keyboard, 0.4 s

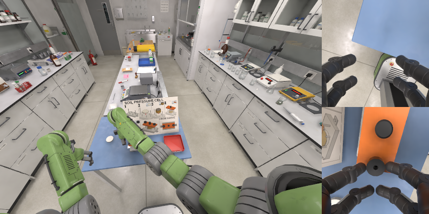R -231 676 386, 0 100 0, 33 0 -94, 26, tips 18 -20 145, 18 22 146, -18 8 141, -18 -10 142. L -447 666 230, 0 100 0, 90 0 44, 56, tips 18 37 147, 18 -36 146, -18 -36 146, -18 36 146. Base. Camera 774, 0 68 73, 100 0 0

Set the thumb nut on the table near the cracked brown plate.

R> d2 f1 w14 e51 z3 thumb 0 -3 1 index 0 1 0 middle 0 8 2 ring 0 -8 3
